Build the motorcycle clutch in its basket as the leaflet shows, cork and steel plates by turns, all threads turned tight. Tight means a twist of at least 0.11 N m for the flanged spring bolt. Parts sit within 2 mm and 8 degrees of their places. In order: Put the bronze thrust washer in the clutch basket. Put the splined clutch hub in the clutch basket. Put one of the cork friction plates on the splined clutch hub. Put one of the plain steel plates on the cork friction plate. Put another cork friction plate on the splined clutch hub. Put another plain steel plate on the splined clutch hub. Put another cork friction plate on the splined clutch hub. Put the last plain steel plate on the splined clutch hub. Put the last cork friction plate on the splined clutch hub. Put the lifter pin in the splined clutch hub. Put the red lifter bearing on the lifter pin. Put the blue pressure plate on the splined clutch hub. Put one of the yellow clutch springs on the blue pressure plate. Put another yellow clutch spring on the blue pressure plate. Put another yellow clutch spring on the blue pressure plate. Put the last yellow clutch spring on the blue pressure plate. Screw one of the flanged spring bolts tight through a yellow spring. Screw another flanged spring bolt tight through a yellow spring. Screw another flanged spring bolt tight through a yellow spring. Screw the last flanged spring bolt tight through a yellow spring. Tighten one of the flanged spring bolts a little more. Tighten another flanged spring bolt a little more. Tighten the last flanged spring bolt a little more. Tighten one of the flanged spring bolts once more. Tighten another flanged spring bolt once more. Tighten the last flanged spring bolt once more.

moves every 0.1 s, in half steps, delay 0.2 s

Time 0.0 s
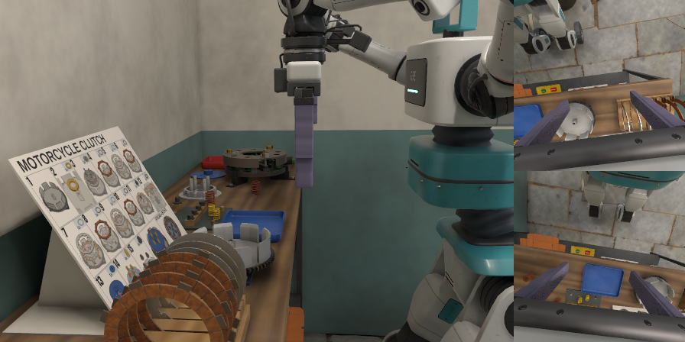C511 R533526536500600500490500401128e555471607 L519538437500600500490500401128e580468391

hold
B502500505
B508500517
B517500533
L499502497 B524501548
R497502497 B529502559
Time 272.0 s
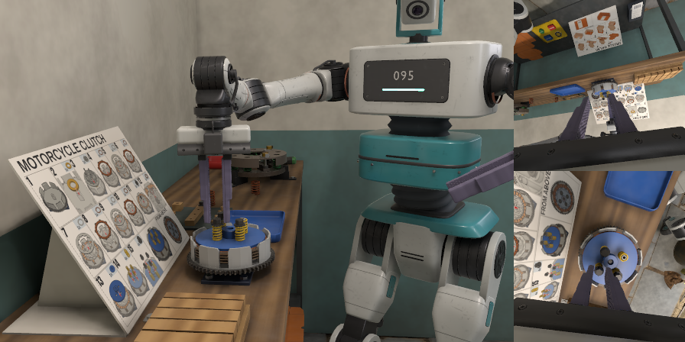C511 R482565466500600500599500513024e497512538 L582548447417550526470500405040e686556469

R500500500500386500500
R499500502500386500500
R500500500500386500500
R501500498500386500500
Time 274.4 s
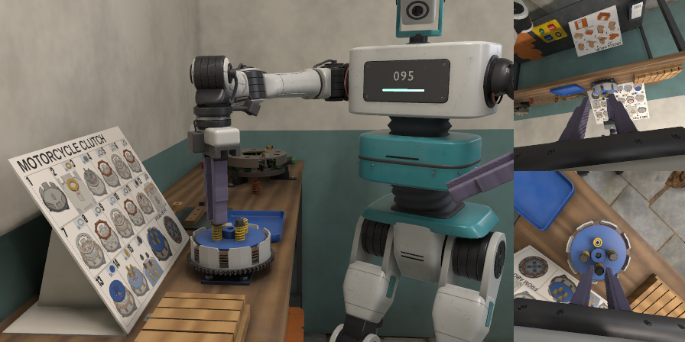C511 R482564466500600500547500412024e495506540 L582548447417550526470500405040e686556469

hold
hold
hold
R500500500500548500500
R500500500500596500500
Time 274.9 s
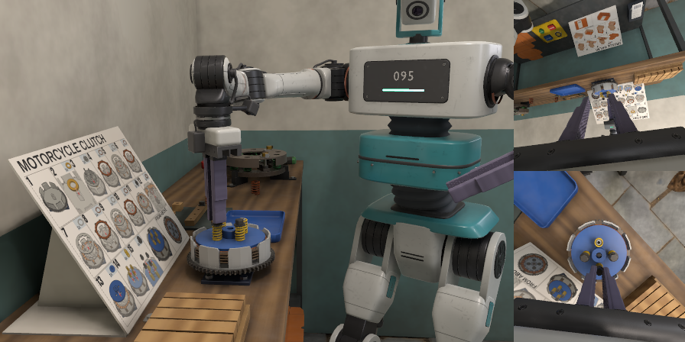C511 R482564466500600500548500412013e495505540 L582548447417550526470500405040e686556469

R500500500500612500500
R500500500500614500500
R500500500500614500500e502510501
R500500500500614500500
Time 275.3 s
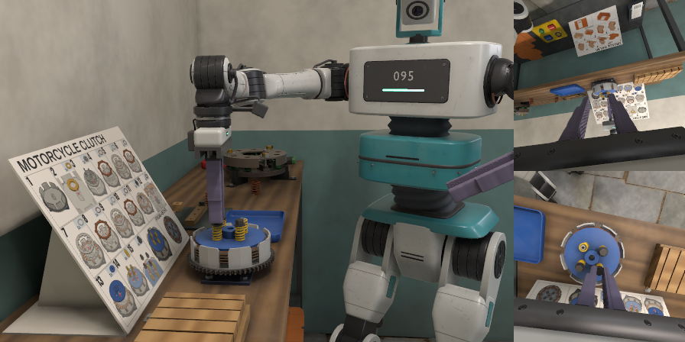C511 R482564466500600500492500400013e495506539 L582548447417550526470500405040e686556469

R500500500500614500500
R500500500500612500500
R500500500500612500500
R502500501500614500500
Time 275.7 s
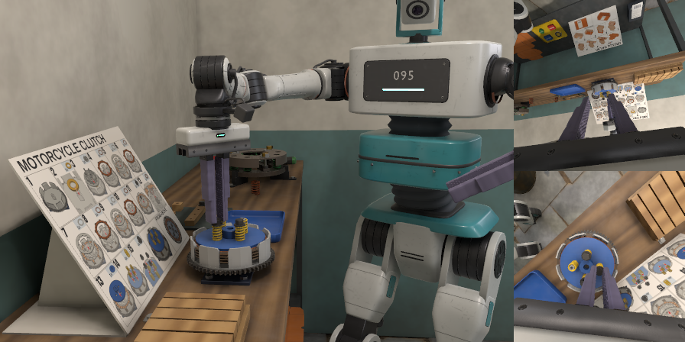C511 R482564466500600500413500451013e496507539 L582548447417550526470500405040e686556469

R502500501500614500500
R502500501500614500500
R502500501500614500500
R502500501500612500500
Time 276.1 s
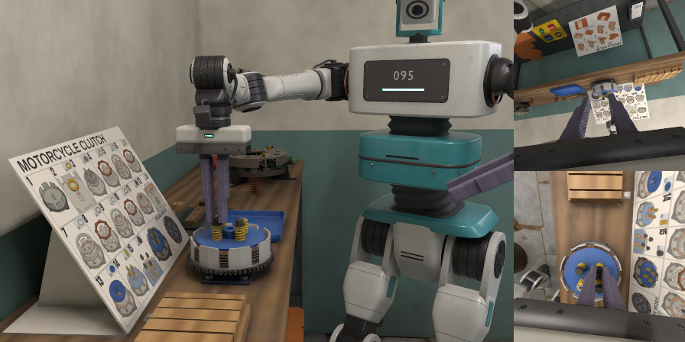C511 R482565466500600500406500535013e496508539 L582548447417550526470500405040e686556469

R502500501500612500500
R502500501500614500500
R502500501500614500500e503514497
R502500501500612500500
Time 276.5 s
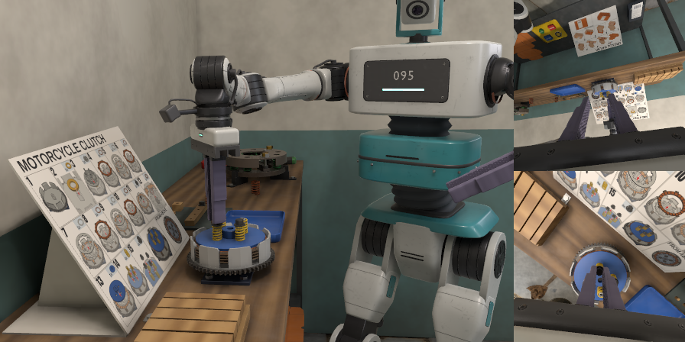C511 R482565466500600500467500594013e496509539 L582548447417550526470500405040e686556469

R502500501500612500500
R502500501500614500500
R502500501500614500500
R500500500500612500500
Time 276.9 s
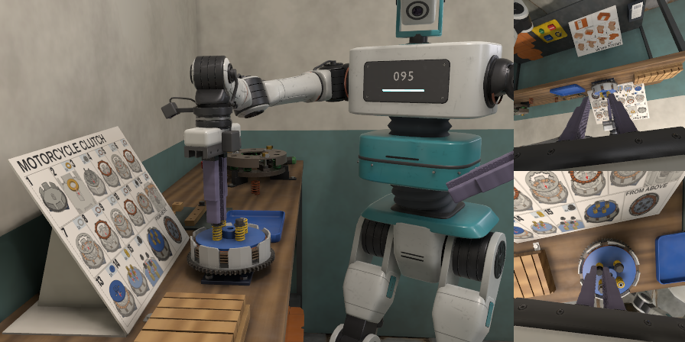C511 R482565466500600500541500591013e496511539 L582548447417550526470500405040e686556469

R500500500500612500500
R502500501500606500500
R500500500500566500500
hold
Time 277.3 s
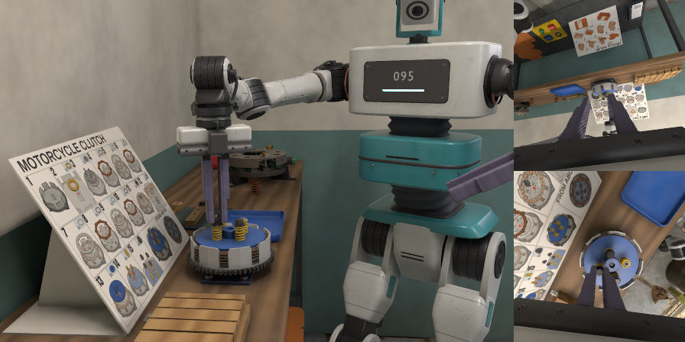C511 R482565466500600500598500518013e497512538 L582548447417550526470500405040e686556469

R500500500500504500500
hold
hold
R500500500500502500511
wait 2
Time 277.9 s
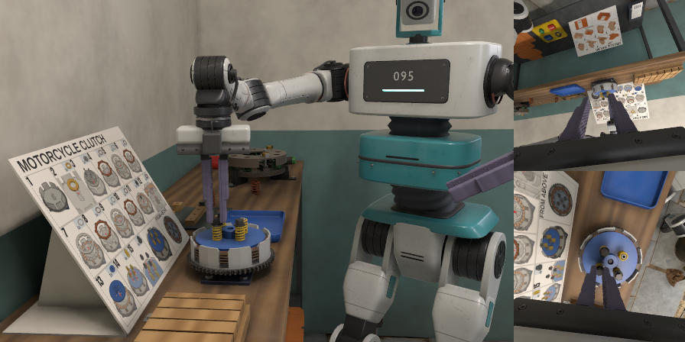C511 R482565466500600500600500499013e497513538 L582548447417550526470500405040e686556469

hold
R500498500
R500486504500494500500
R498474514500484500500
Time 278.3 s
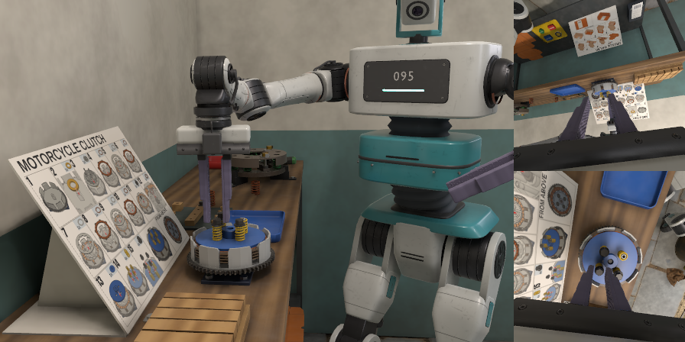C511 R482565466500600500600500498024e497513538 L582548447417550526470500405040e686556469

R494472536500460500500
R488476560500434500503
R483484577501418498500e448496578
R481490587501412498500e444470594
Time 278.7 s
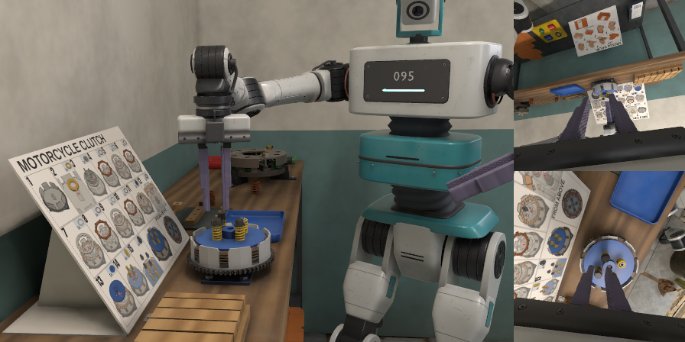C511 R481559472499600500598501521024e494512542 L582548447417550526470500405040e686556469

R481498603501410498500e447470612
R481502615501412498500
R479506619503420499500
R479508615503428499500
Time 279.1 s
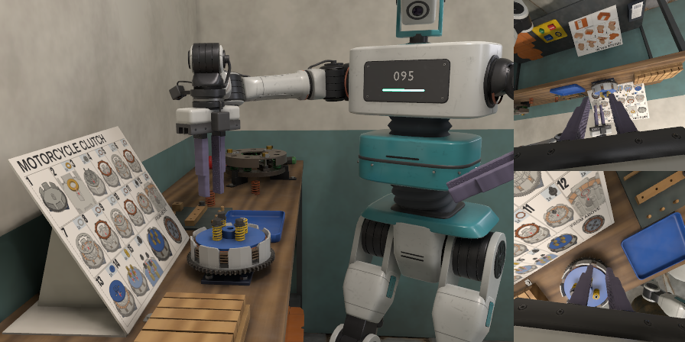C511 R477558493500600499563501578027e482508563 L582548447417550526470500405040e686556469

R481508603501430498500
R483508593501430498500
R483508588502434501500
R482508592502436501500
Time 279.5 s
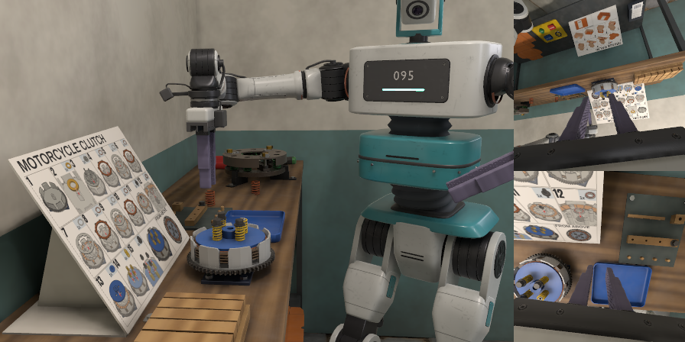C511 R473559517500600499511501599027e478509588 L582548447417550526470500405040e686556469

R480510606501430498500
R478514616501422498500
R479518615502416501500
R479520608502410501500
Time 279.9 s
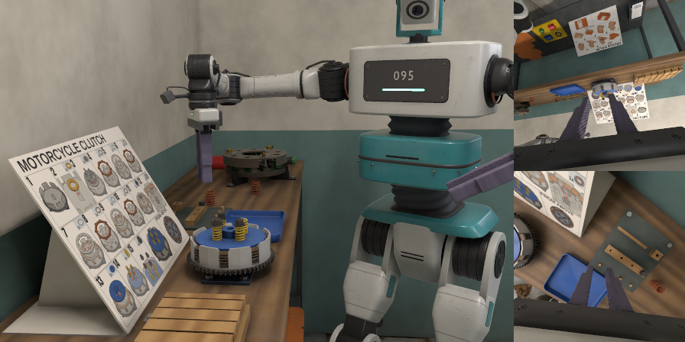C511 R468561540500600499459501591027e480509609 L582548447417550526470500405040e686556469

R482522596501408498500
R485524583501412498500
R488530566502426501500
R490536550502444501500
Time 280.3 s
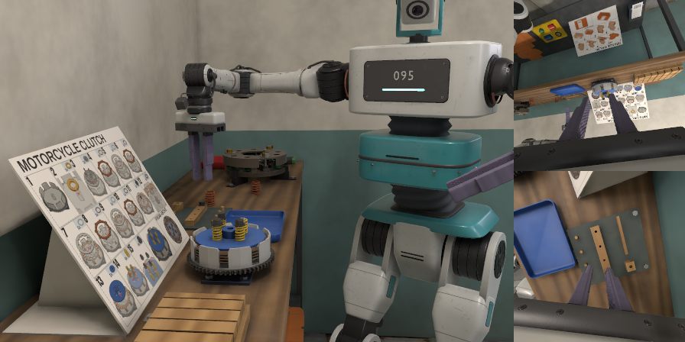C511 R465566560500600499415500553027e490505631 L582548447417550526470500405040e686556469

R495536528500468500500
R499530508
R500518500
hold
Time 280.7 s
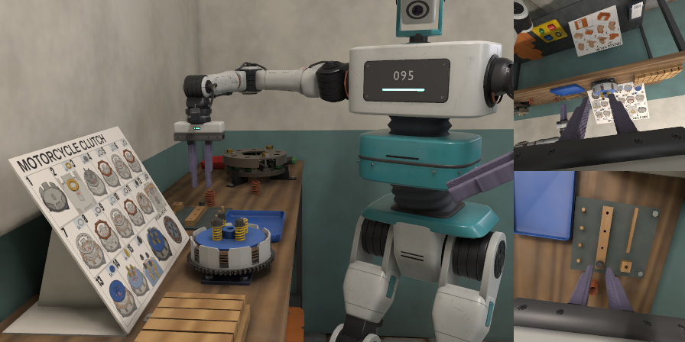C511 R463574572500600500401500512027e496502639 L582548447417550526470500405040e686556469

R500500500500500500500
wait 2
R500510500
R498522499500498500500
R498532499500496500500
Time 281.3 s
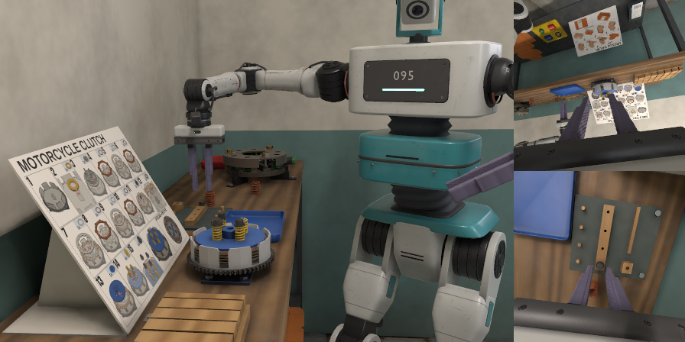C511 R463575572500600500401500512027e496502639 L582548447417550526470500405040e686556469

R500538500500496500500
R500532500
R500520500
R500508500
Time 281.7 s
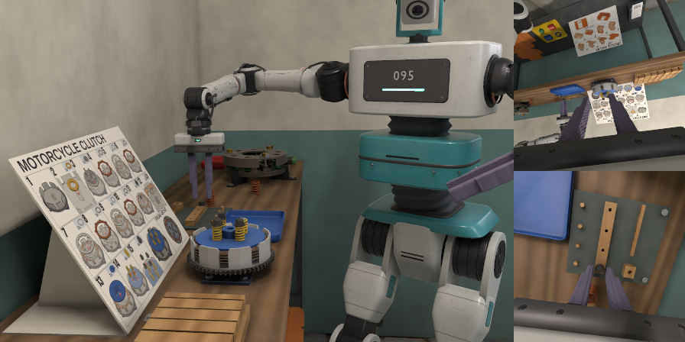C511 R462582572500600500400500509027e495503638 L582548447417550526470500405040e686556469

hold
hold
R500500500500500500473
hold
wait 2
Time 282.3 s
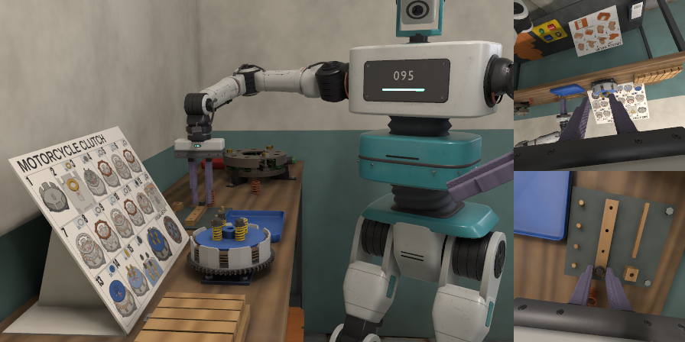C511 R462584572500600500400500509027e495503638 L582548447417550526470500405040e686556469

hold
hold
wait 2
R500484500
R500468496500496500500
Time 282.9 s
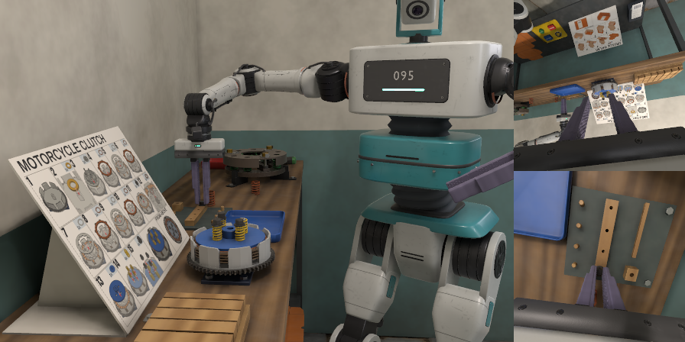C511 R462585572500600500400500509013e495503638 L582548447417550526470500405040e686556469

R507456479500480500500
R515450459500462500500
R522450431502440501500
R528454410503422499500
